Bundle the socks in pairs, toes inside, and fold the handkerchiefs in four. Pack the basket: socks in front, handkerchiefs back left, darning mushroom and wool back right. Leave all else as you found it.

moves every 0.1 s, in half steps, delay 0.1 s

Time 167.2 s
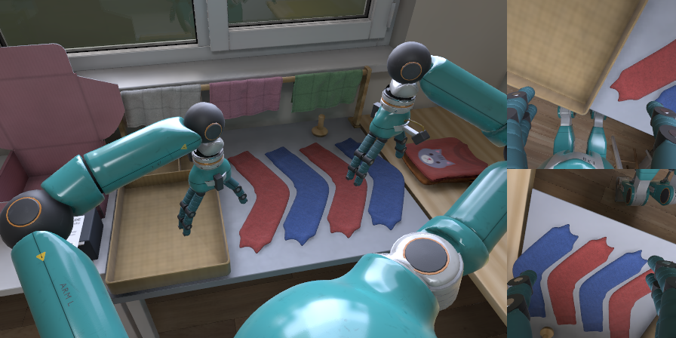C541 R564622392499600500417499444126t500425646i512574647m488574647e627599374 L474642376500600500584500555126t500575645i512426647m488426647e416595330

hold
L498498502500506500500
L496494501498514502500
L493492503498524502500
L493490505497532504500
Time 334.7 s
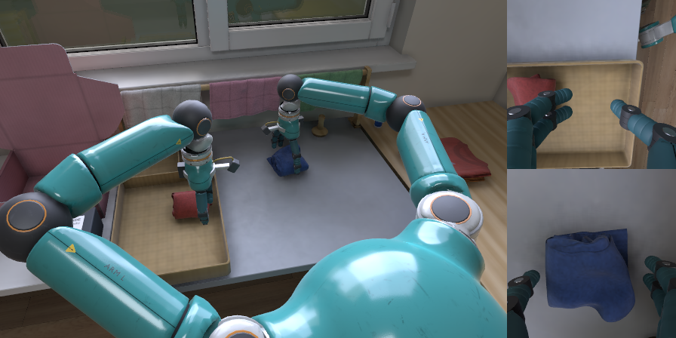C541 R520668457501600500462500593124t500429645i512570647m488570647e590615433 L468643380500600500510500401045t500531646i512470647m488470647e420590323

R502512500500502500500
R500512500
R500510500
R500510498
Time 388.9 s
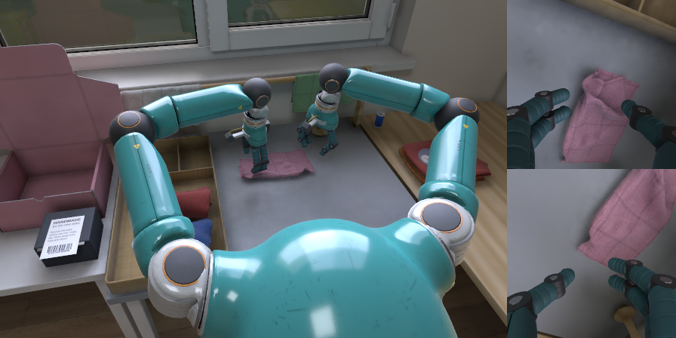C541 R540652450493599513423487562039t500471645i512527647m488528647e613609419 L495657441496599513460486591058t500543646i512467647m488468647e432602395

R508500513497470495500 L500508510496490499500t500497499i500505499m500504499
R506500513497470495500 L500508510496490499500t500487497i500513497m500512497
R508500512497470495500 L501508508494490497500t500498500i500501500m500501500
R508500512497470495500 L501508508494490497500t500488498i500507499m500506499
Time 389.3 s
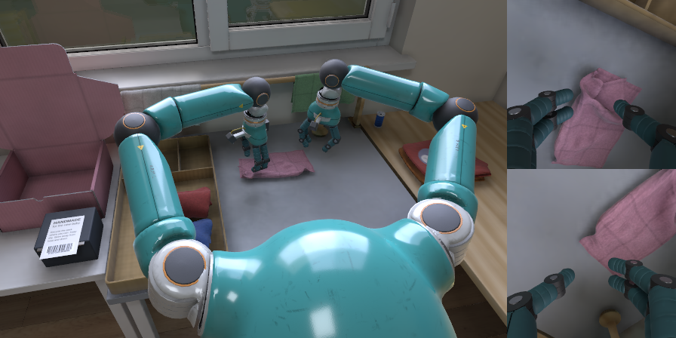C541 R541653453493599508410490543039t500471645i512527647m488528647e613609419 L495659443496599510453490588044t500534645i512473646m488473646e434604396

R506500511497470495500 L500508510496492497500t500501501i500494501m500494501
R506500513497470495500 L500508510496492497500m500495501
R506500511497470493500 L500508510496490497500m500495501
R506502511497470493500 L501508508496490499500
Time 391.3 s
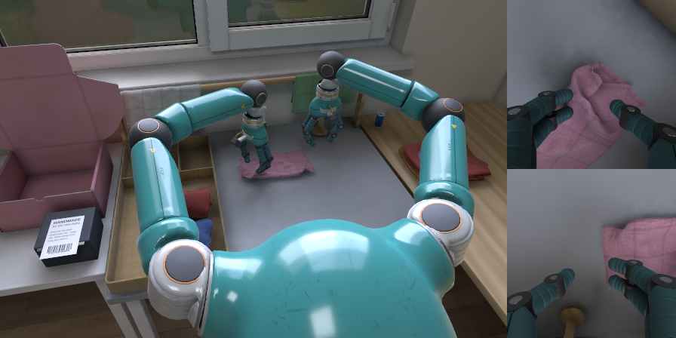C541 R545653460500600500401500485039t500471645i512527647m488528647e608611422 L496668449500600500432500573043t500530645i512470646m488471646e439610400

L501522504500488500500
L502516502500492500500
L502508502500496500500
hold
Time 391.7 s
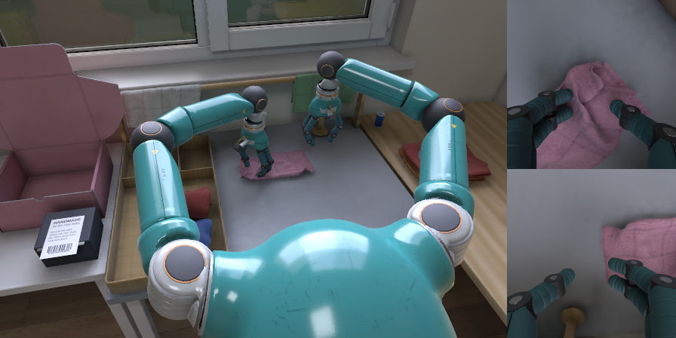C541 R545653460500600500401500485039t500471645i512527647m488528647e608611422 L496672449500600500426500567043t500530645i512470646m488471646e440612400

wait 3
L500502500
hold
L500504500
L500504500
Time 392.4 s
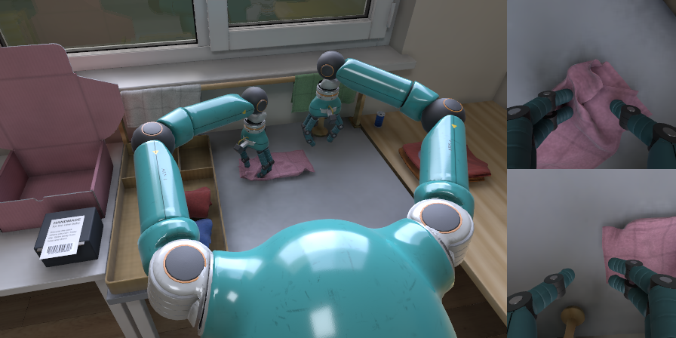C541 R545653460500600500401500485039t500471645i512527647m488528647e608611422 L497673450500600500426500567043t500530645i512471646m488471646e440612401

L500504500
Li500499501
L500504500
hold
Lt500501501m500499501
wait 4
L500506500500502500500t500503500i500497500m500497500
L498504500500504502500i500496500m500496500
L498504500500506502500t500505500i500494500m500494500
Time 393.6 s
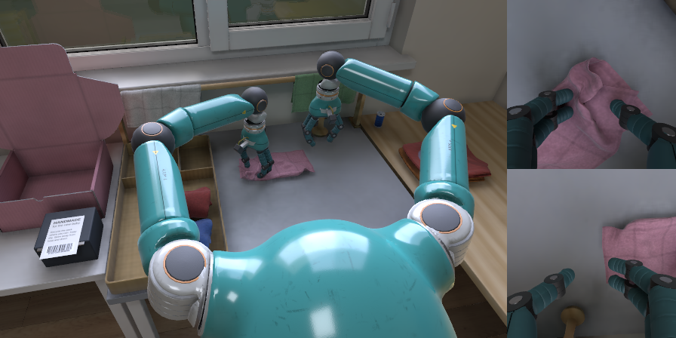C541 R545653460500600500401500485039t500471645i512527647m488528647e608611422 L497673450500600500426500567044t500531646i512470647m488470647e440613401

L498504502500506500500
L497504504500506500500t500505500i500494500m500493500
L499504504500506500500t500504500
L499504504500506500500t500506500i500494501m500493500
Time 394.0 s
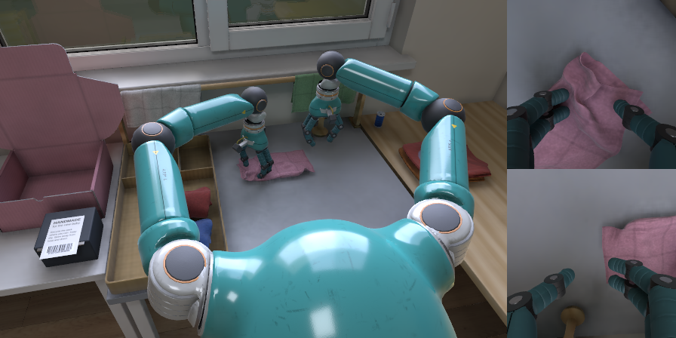C541 R545653460500600500401500485039t500471645i512527647m488528647e608611422 L496673450500600500429500571053t500536646i512465646m488466646e440613401

L499504504500506500500
L497504504500506500500t500505499i500494500m500494500
L497504504502506502500t500504500
L497504504502506502500t500501500i500493500m500499500
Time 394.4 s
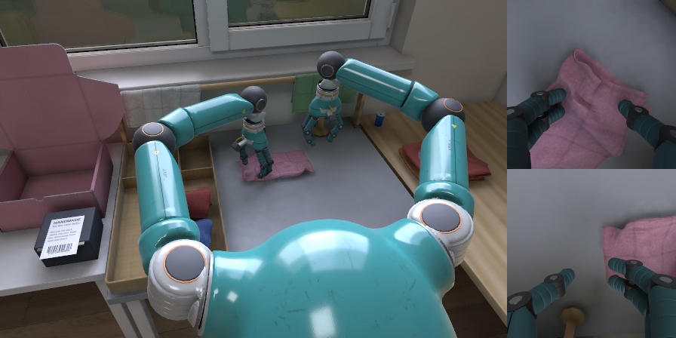C541 R545653460500600500401500485039t500471645i512527647m488528647e608611422 L496673451500600500432500574063t500541645i512462647m488460646e440613401

L499504504500506500500t500499500m500501500
L499504504500506500500t500499500i500494500m500500501
L499504504500506500500
L499504504500506500500t500503500i500495500m500498500
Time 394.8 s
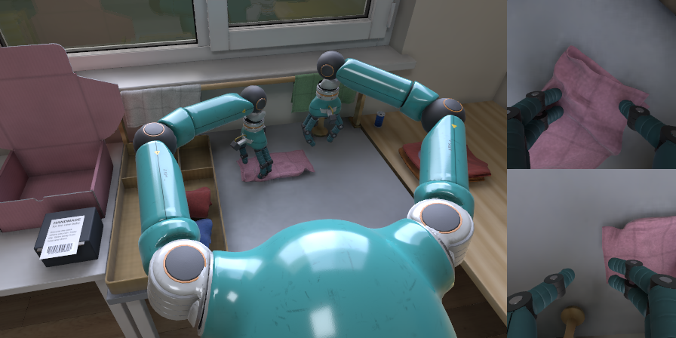C541 R545653460500600500401500485039t500471645i512527647m488528647e608611422 L496673452500600500436500577067t500541645i512457646m488459647e441613401

L497506504500506502500t500502500m500498500
L497504506502506502500t500504500i500496500m500497500
L497504506502506502500m500497500
L499504504500506500500t500504500i500497500m500496500
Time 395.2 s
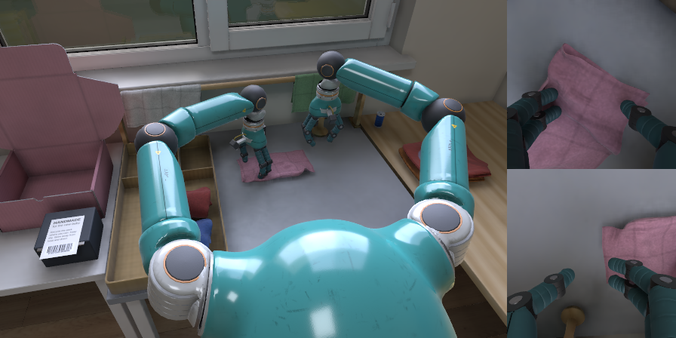C541 R545653460500600500401500485039t500471645i512527647m488528647e608611422 L496673453500600500439500579073t500544645i512452646m488456646e441613401

L499506504500508500500
Li500500501
hold
Li500502501
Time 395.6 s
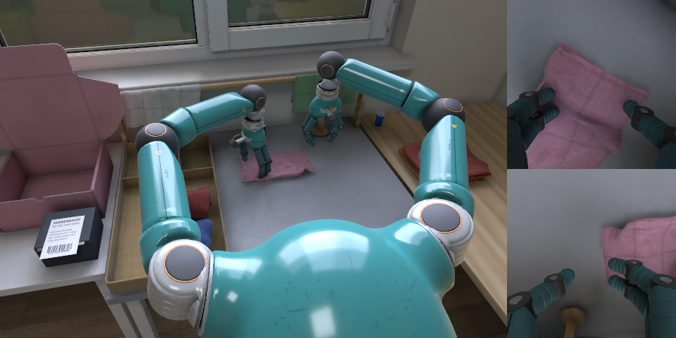C541 R545653460500600500401500485039t500471645i512527647m488528647e608611422 L496673454501600500442500582078t500547645i512450647m488453646e442614401

Lt500499500i500500501m500500501
Lt500495500i500503500m500504500
R502500500t500503500i500497500m500496500 L498502500t500489500i500508500m500509500
R510494502500506500500t500505500i500495500m500494500e505490497 L500488500t500484498i500513499m500513499
R522488504500514500500e516486490 L500468500t500481497i500516499m500516498
R530482505500520500500t500502500i500498500m500498500 L506460501500490500500t500472492i500525496m500524495
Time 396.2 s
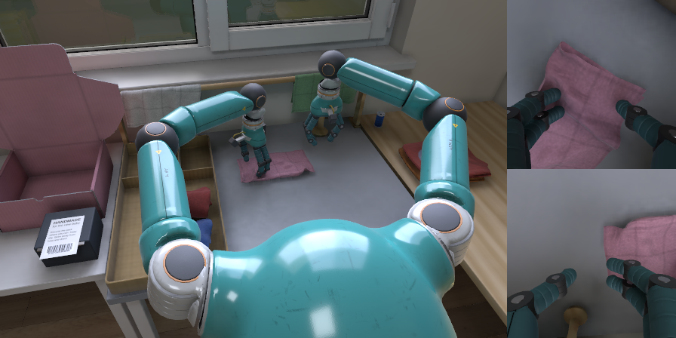C541 R546652460501600500401501488033t500475645i512525647m488524647e608610421 L496671454500600500442500582057t500534644i512459646m488462646e442613401

R533480508500524500500t500511497i500492498m500492498 L510466500500478500500t500469489i500528494m500528493
R527482509502522502500t500503499i500498499m500497499 L512476500500476502500t500502503i500502501m500501502
R513492504502512502500t500510497i500492498m500492498 L508490499t500512507i500499503m500496504
Rt500496502i500502501m500502501 Lt500516508
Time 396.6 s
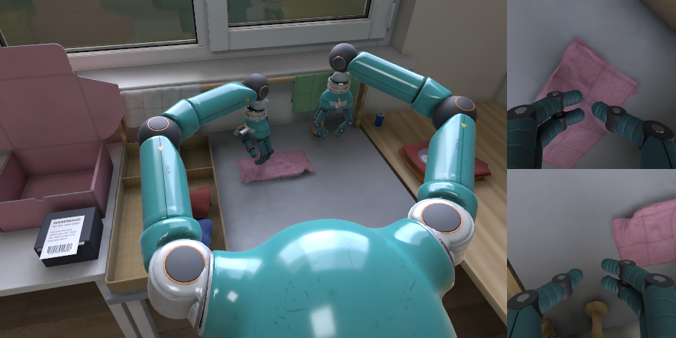C541 R553648461500600501400500503021t500481644i512519645m488519646e612608419 L498665454499600500432500573017t500514640i512479644m488482644e444609401

Rm500503501
R502500500500502500500 L500500500500498500500
R508496501502508500500 L506498501500490500500
R513490504502512500500t500499500 L510496500500482500500
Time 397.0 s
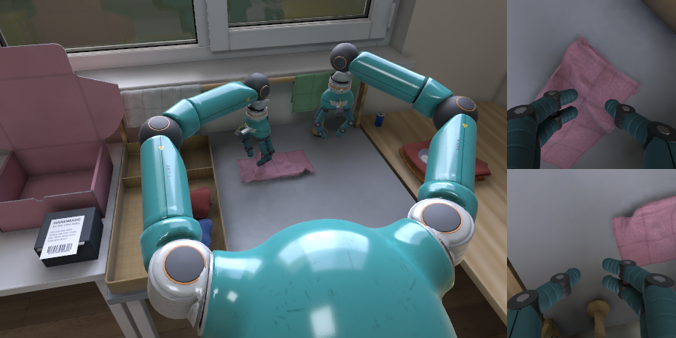C541 R553648461500600501400499505026t500478646i512521646m488521646e613608419 L498665454499600500431500572032t500525646i512476647m488476647e444609401

R517486507502518502500 L514494500500476500500
R519486507504522503500 L516492501500470500500
R523486508504524501500 L516492501500468500500
R523484508504524501500 L516492501500468500500
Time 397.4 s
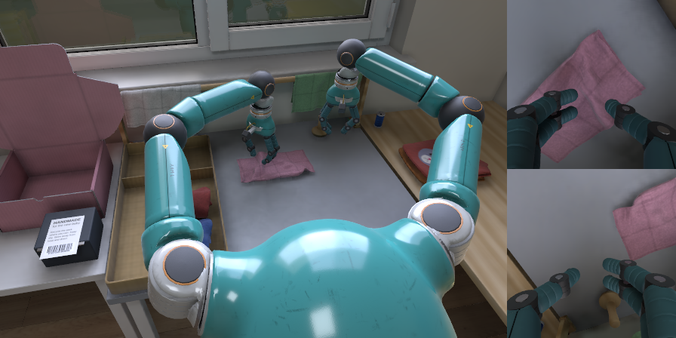C541 R557645463499600503402498519026t500478646i512521646m488521647e615607418 L501663454499600500418500557032t500525646i512476647m488476647e447608402

R521484508504524503500 L516494501500468498500
R523486508504524503500 L516494501500468498500
R523486508504522501500 L516494501500468500500
R523486508504522501500 L516496501500468500500
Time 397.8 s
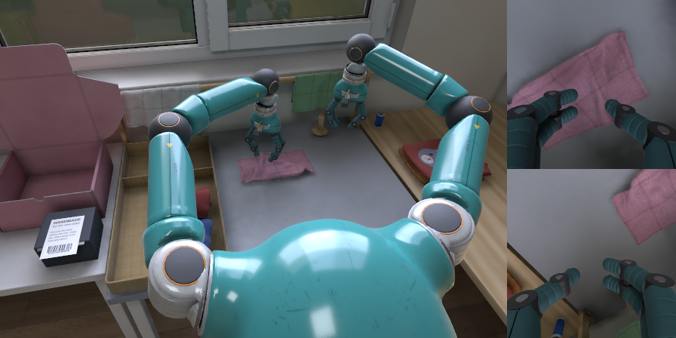C541 R562642465498600506407496537027t500478646i512521646m488521647e618606416 L505662454500600500406500535032t500525646i512476647m488476647e450607402

R523486506504524503500 L516500501500470500500
R521486506504524503500 L516504501500470500500
R522486504506522503500 L516506501500468500500
R524488504506522503500 L516508503500468500500
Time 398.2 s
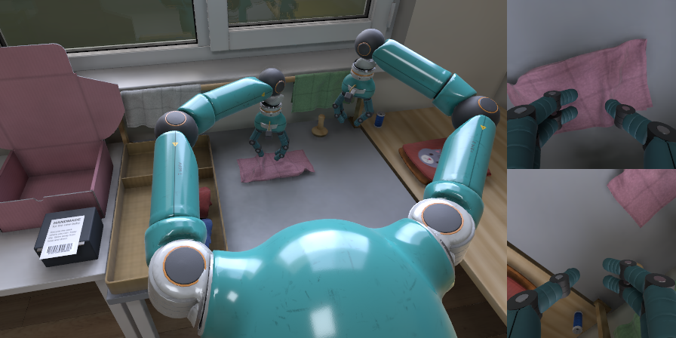C541 R567639466498600509415493552027t500478646i512521646m488521647e621605414 L508662454500600500401500512032t500525646i512476647m488476647e453607403

R524490504505522505500 L516508503500468500500
R522490504505524505500 L514512502500470500500
R522490504506524503500e517490485 L514520502502472500500
R522488504506522503500 L510530500500478500500
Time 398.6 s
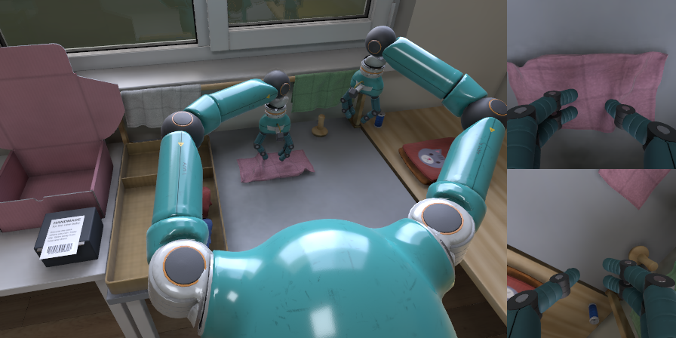C541 R572636467497599514426488566027t500478646i512521646m488521647e625605411 L511664454500600500401500489032t500525646i512476647m488476647e456607403

R518490503504516503500 L506536499500488500500
R512494502502512502500 L502536500
L500524500
R502498500502502500500
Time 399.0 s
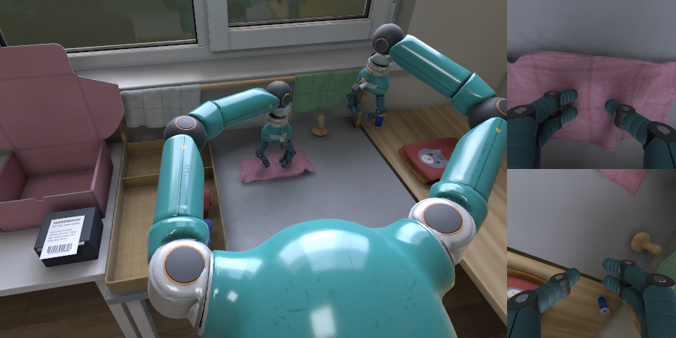C541 R575634468497599517434485574027t500478646i512521646m488521647e627603409 L512672454500600500402500481032t500525646i512476647m488476647e457611404

L500500500
R500500500500500500500
R500502500
L500502500
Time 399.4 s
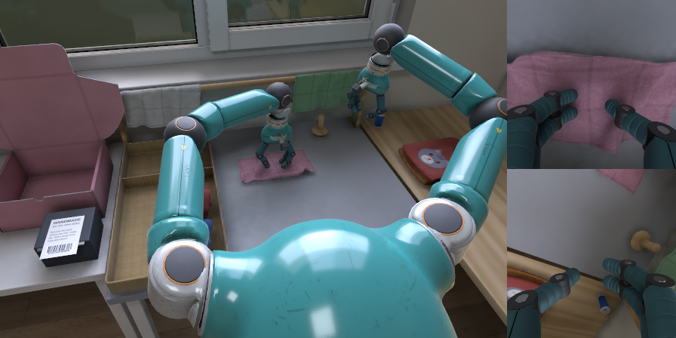C541 R575634468497598517434485574027t500478646i512521646m488521647e628603409 L513672454500600500402500481032t500525646i512476647m488476647e457611404

L500504500
L500506500
L500506500
L500508500
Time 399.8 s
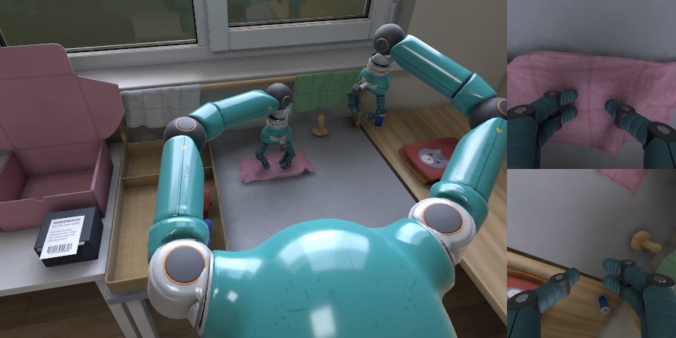C541 R575635468497598517434485574027t500478646i512521646m488521647e628603409 L513673454500600500402500481032t500525646i512476647m488476647e457612404

L500508500
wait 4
Lm500499501
hold
hold
hold
Lt500494498i500504499m500504499
Lt500489497i500508498m500507498
Lt500486495i500510497m500510497
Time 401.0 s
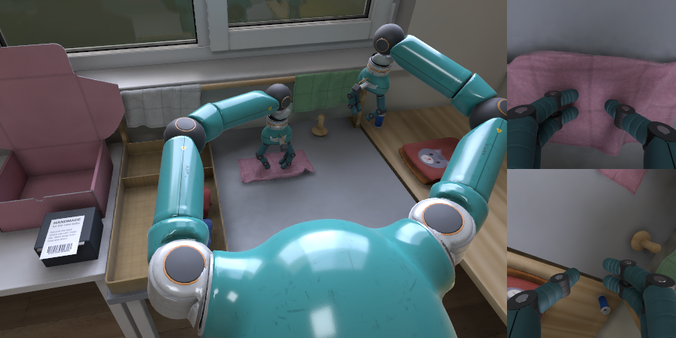C541 R575634468497598517434485574027t500478646i512521646m488521647e628603409 L513673455501600501402501481028t500523645i512478646m488478646e457612404

Lt500490497i500508498
Lt500493498i500506499m500506499
L500504500t500499501i500502501m500502501
L500504500t500502502i500500501
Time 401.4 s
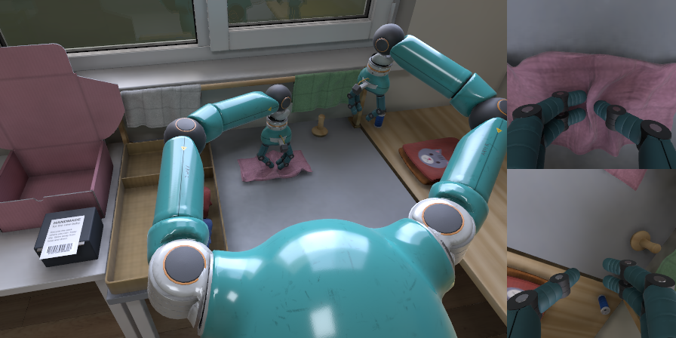C541 R575634468497598517434485574027t500478646i512521646m488521647e628603409 L513674455500600500402500481007t500511641i512487644m488487644e457612404

Lm500499502
L498506500t500503502i500498502m500498502
Lt500503502
Lt500504502i500497502m500497502
Lt500504502m500497502
L500506500t500505502i500496502m500496502
Lt500503501i500497501m500498501
Lt500499500i500501500m500501500
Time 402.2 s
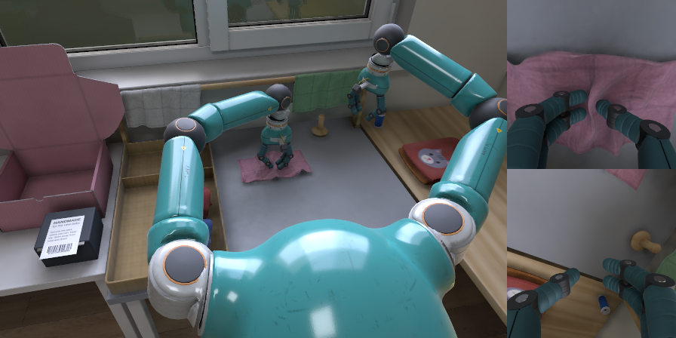C541 R575634468497598517434485574027t500478646i512521646m488521647e628603409 L513673455500600500402500481011t500515644i512486646m488487646e457612404

Lt500495498i500503499m500503499
L500506500t500493498i500504499m500504499
Lt500492497i500505498m500505498
Lt500493497i500506498m500506498
Lt500494498i500505499
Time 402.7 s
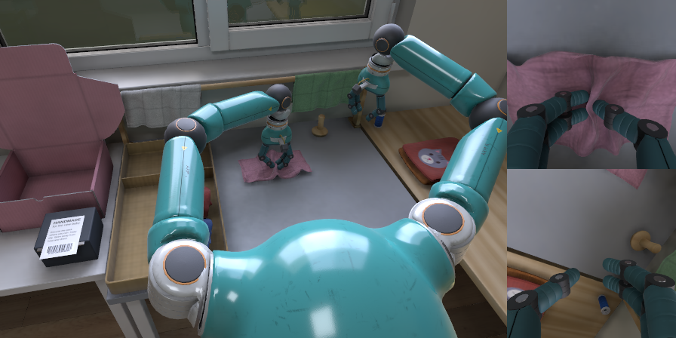C541 R575634468497598517434485574027t500478646i512521646m488521647e628603409 L513673455500600500402500481003t500509642i512489644m488490644e457612404

L498504500i500504499m500505499
hold
L500506500t500495498i500503499m500505499
Li500504499
Lm500505499
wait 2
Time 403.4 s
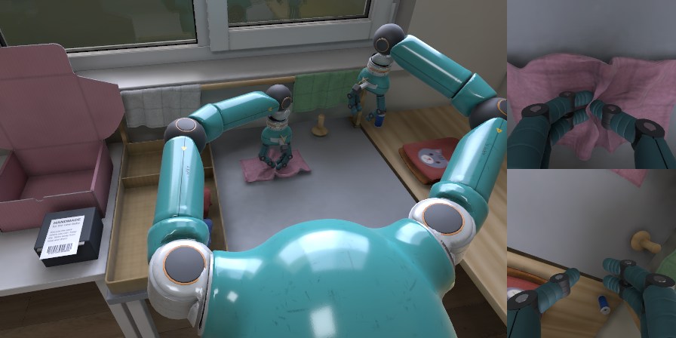C541 R575634468497598517434485574027t500478646i512521646m488521647e628603409 L513673455500600500402500481000t500506642i512494644m488492644e457612404

hold
Lt500494498m500505498
L498506500
hold
hold
Li500504499
hold
Lm500506499
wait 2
L498494500t500494498m500506498
L498480500
L500464500t500494498i500504499m500506498
L502454500500502500500t500494497i500505498
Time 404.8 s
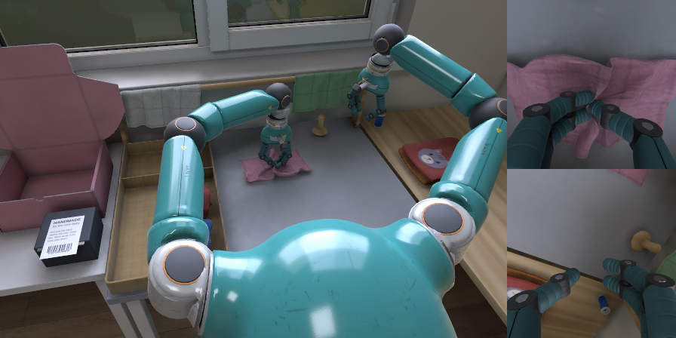C541 R575635468497598517434485574027t500478646i512521646m488521647e628603409 L512672454500600500402500481000t500506643i512494644m488494645e457611404

L500450500500504500500t500493497
L500452500500506500500i500506498m500506498
L500450500500506500500
L500452500500506500500
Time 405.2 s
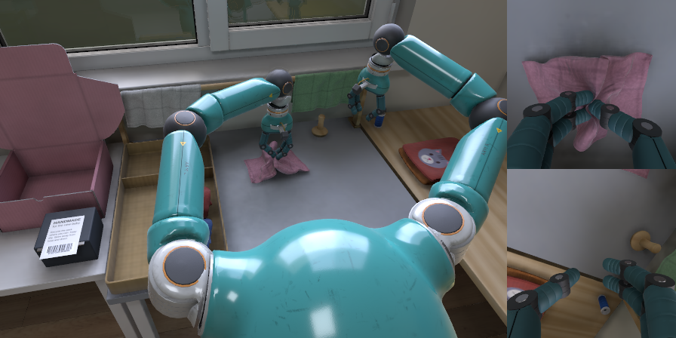C541 R575634468497598517434485574027t500478646i512521646m488521647e628603409 L512661454500600500401500483000t500505643i512494645m488494645e458606403

L500452500500506500500
L500452500500506500500
L500452500500506500500
L500454500498506500500
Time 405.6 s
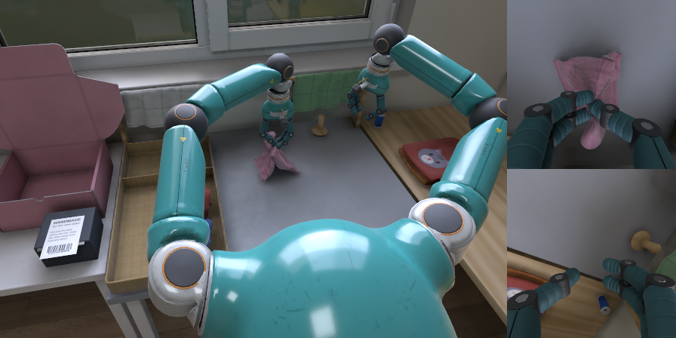C541 R575634468497598517434485574027t500478646i512521646m488521647e628603409 L512651454500600500401500488000t500506643i512494645m488494645e459601402

L502452500498506502500
L502454500500506502500
L500462500
L498472500500504500500
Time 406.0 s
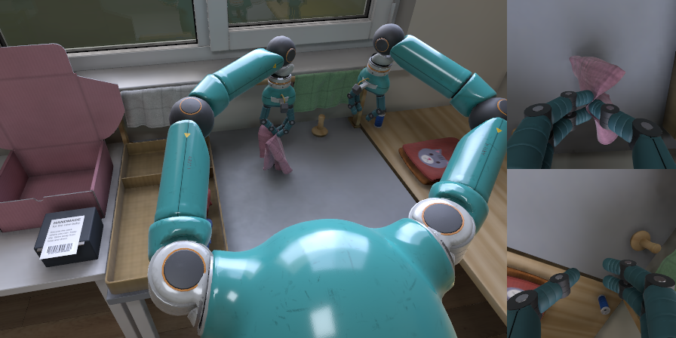C541 R575635468497598517434485574027t500478646i512521646m488521647e628603409 L513640454500600499400500493000t500506643i512494645m488494645e463597401

L500486500
hold
L500500500
hold
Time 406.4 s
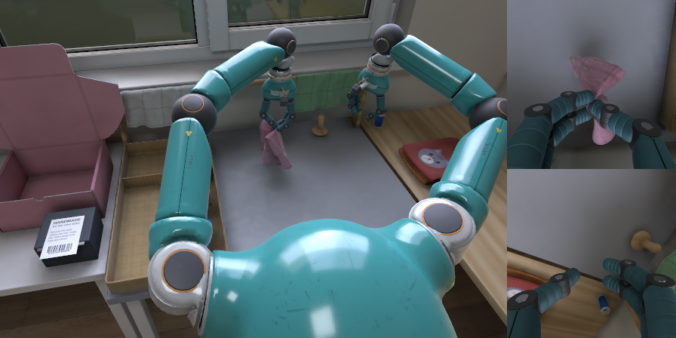C541 R575634468497598517434485574027t500478646i512521646m488521647e628603409 L513637454500600499400500494000t500506643i512494645m488494645e464595400

hold
hold
hold
hold
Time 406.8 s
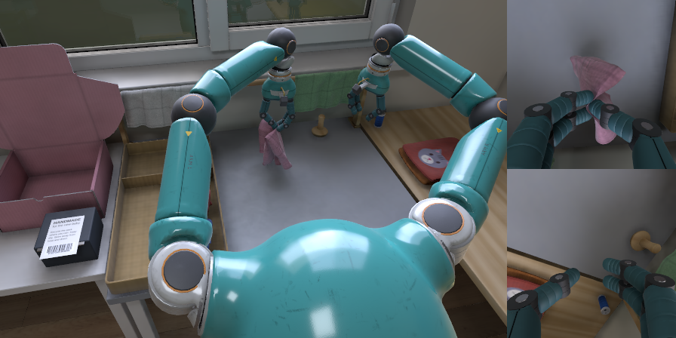C541 R575634468497598517434485574027t500478646i512521646m488521647e628603409 L512637454500600499400499494000t500506643i512494645m488494645e464595400

hold
L498498500
L484494501500500502500
L467488501499500506500
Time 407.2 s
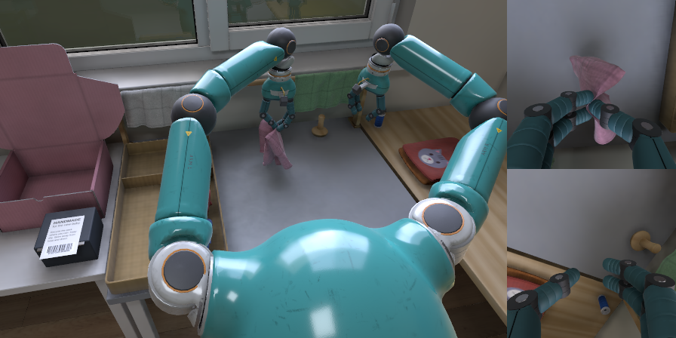C541 R575634468497598517434485574027t500478646i512521646m488521647e628603409 L512636454500600499400499494000t500506643i512494645m488494645e464595400

L451484500498500510500
L443480501498500510500
L441478502498500512500
L441480502498500512500
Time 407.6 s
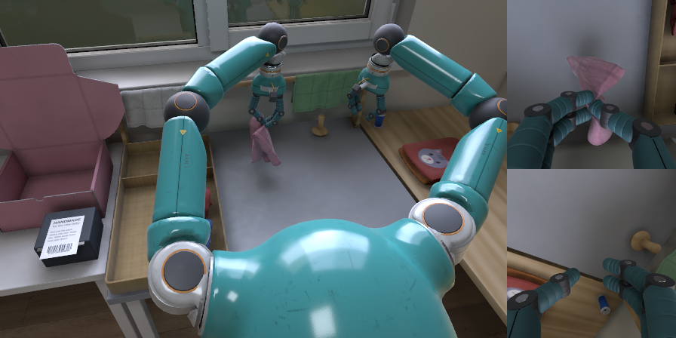C541 R575634468497598517434485574027t500478646i512521646m488521647e628603409 L503633455494600499400494494000t500506643i512494645m488494645e460593399

L439484500498500512500
L437488500498500512500
L437492500498498510500
L438496498498498510500
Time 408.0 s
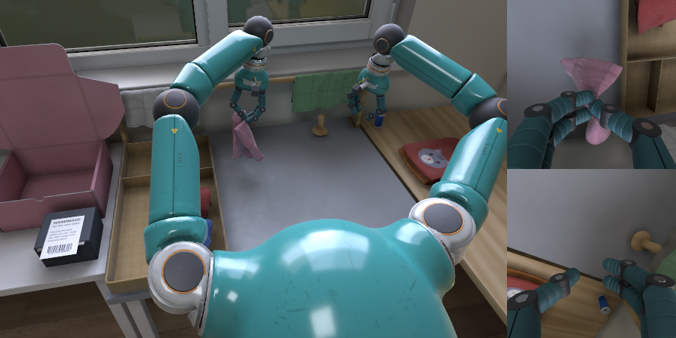C541 R575634468497598517434485574027t500478646i512521646m488521647e628603409 L489629455485599497401485494000t500506643i512494645m488494645e455591398

L438500498498498510500e470486487
L438502498498498510500e470484485
L438500498498498510500e471492489
L436500497498498510500e471496491
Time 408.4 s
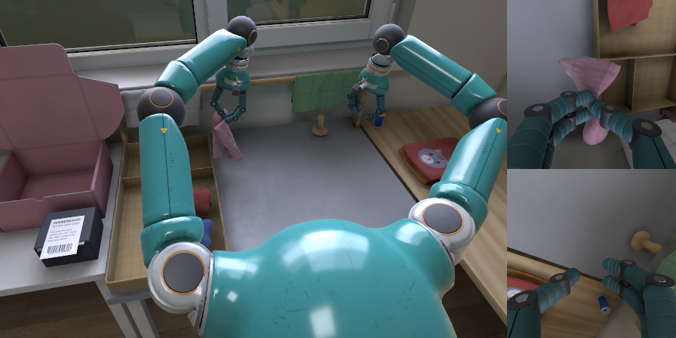C541 R575635468497598517434485574027t500478646i512521646m488521647e628603409 L475629454478598496403478493000t500506643i512494645m488494645e448589395

L436500497498498510500
L438500498498498510500
L438500498498498510500
L436500497498498510500
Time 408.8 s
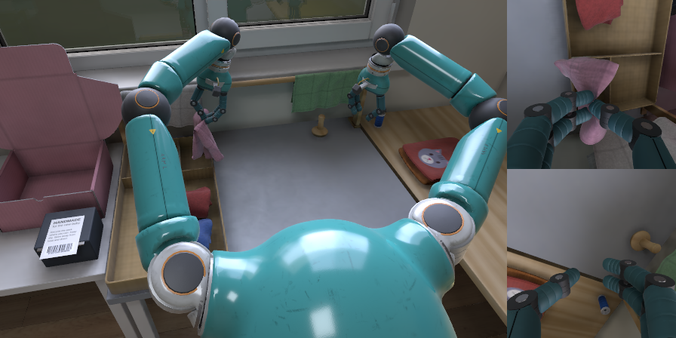C541 R575634468497598517434485574027t500478646i512521646m488521647e628603409 L461629454471596495405471492000t500506643i512494645m488494645e442588393

L436500497498498510500
L436500497498496510500
L438500498498498510500
L438500498498498510500
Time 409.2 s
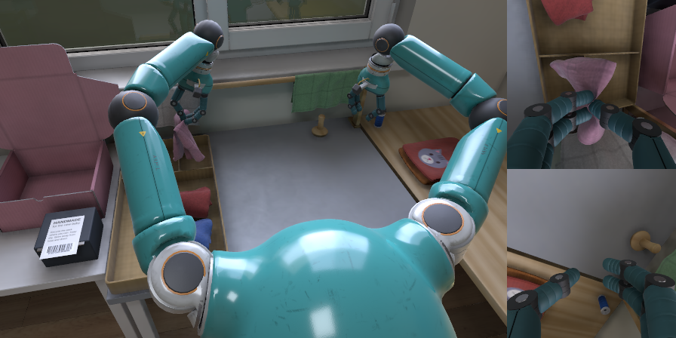C541 R575634468497598517434485574027t500478646i512521646m488521647e628603409 L447629453465593493407464490000t500506643i512494645m488494645e436588391

L438504498500498510500
L438506496500496510500
L438510496500496510500
L440514496500496510500
